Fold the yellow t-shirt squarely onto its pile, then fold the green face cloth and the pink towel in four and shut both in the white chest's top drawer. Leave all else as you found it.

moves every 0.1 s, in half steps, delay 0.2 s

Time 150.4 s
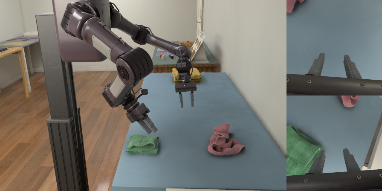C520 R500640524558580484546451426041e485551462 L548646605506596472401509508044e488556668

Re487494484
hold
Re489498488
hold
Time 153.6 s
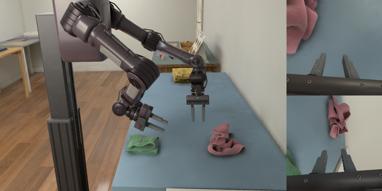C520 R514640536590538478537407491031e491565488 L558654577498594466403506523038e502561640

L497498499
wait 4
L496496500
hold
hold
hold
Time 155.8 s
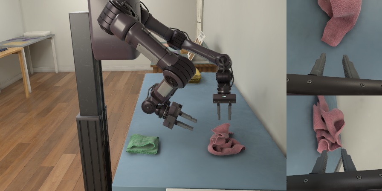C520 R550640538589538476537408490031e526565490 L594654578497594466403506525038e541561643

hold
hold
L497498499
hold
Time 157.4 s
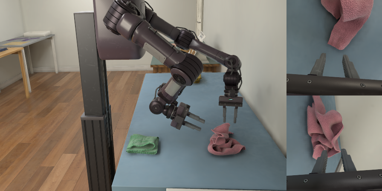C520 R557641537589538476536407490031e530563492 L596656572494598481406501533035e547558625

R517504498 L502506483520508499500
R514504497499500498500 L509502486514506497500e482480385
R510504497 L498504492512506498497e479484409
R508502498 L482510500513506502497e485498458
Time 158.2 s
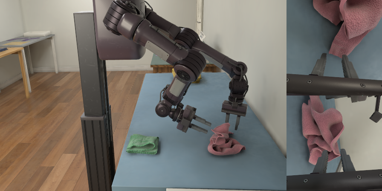C520 R564644535590537476536407490028e533560495 L596661566492600504410491543032e543555598

R521508493 L495516498501502502500
R520508494 L493516499501502502500
R514506497 L496512500
R511502499 L496506500500502500500
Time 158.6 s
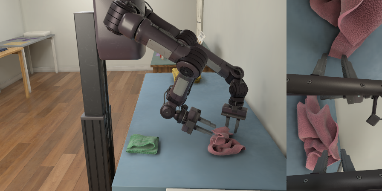C520 R569646533590537476536407490028e535558498 L596665565491599504411490544032e542558598

R504500500
R500500500 L495500503
hold
hold
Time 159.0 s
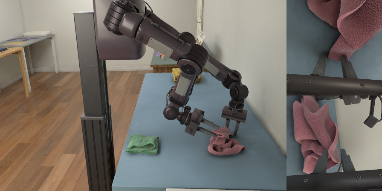C520 R571647533590537476536407491028e536557499 L596667565490599505411489545032e541559598

hold
hold
R499498503
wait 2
R498498501500500500495 L495498503499500498496e496508505
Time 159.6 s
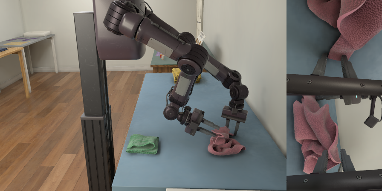C520 R571647533590537476536407490028e536557499 L596666565490599505411489545032e541559598

L493498504e494514510
R498498501500500500490 L489500506500500500490e493518513
L488500507e493518513
R498498501500500500491 L488498507500500500490e493518513
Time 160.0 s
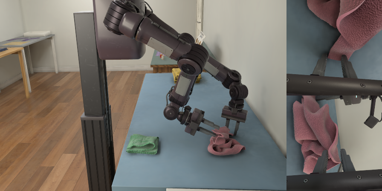C520 R571647533590537476536407490018e536557500 L595667565490599505411489545023e540561600

R498498501 L489500506499500498492e493518513
R498498501500500500495 L489500506499500498490e492516511
L489500506e495510507
R498500501500500500497 L489500506500500500497e496506505
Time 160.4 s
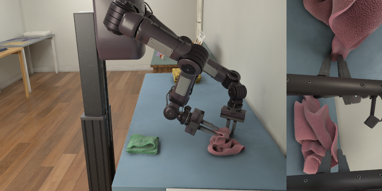C520 R571647533590537476536407490008e536557499 L594666565491599505411490545010e538565604

L489500506e497506504
L488500507
L489500506
L491500505
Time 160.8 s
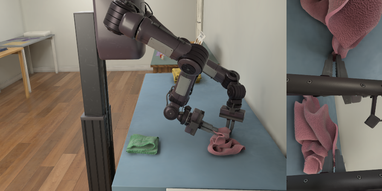C520 R571647533590538476536407490003e536557499 L593666566491599504411490545006e537567606

hold
L493500504
hold
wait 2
R498494501 L496490505499496494500
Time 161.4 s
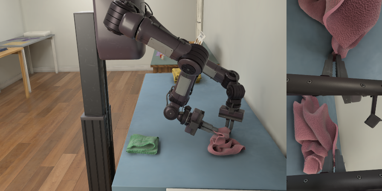C520 R571647533590538476536407490003e536557499 L593666566491599504411490545006e537568606

R498490501 L494478506496494488500
R498486501499500503500 L492472506494494489500
R498486501 L494470506494494489500
R500486500 L497470506496494488500
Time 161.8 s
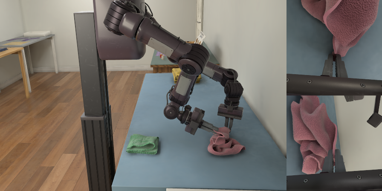C520 R571645533589538476537408490003e536556498 L592663567497600502409496542005e533574614

R502484499501500502500 L497470506496494488500
R502482499 L497468506494494489500
R500480500498500501500 L498466508493494488500
R502480499498500501500 L498466508493494488500
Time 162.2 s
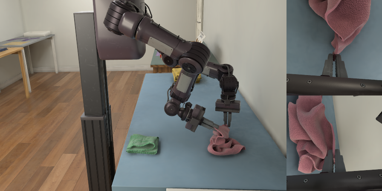C520 R572642533589540476538408490003e536554495 L592655568507600498407507537005e528579621

R502480499 L498466508496494488500
R502478499499500503500 L498464510496496488500
R503474501 L500462509495496487500
R504472500499498503500 L500458513495496487500
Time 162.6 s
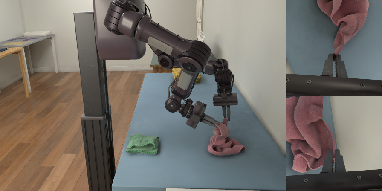C520 R572638533588541476540409491003e536553491 L592648570515599495407516534005e523583627

R506470499 L499456514495496487500e491504525
R507466501499500503500 L500456516495496487500
R509464500499500503500 L502454517495496487500
R509462500 L502452517493496488500
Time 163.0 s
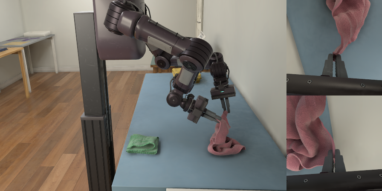C520 R574630533587543476542410492003e536550486 L593638574527596491409528529005e519585634

R510460502501500502500 L501452520495496487500
R510460502499500503500 L502450521495494487500
R512458501499498503500 L502450521496494488500
R512458501 L503450519496496488500
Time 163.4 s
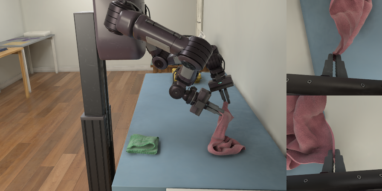C520 R577622533586544477544411492003e534548480 L594627578537592489411538524005e515586638

R512456501499500503500 L502450517495496487500
R510458502499500503500 L503452519495496487500
R510460502 L500452518495496487500
R510458502499498503500 L502452517495496487500
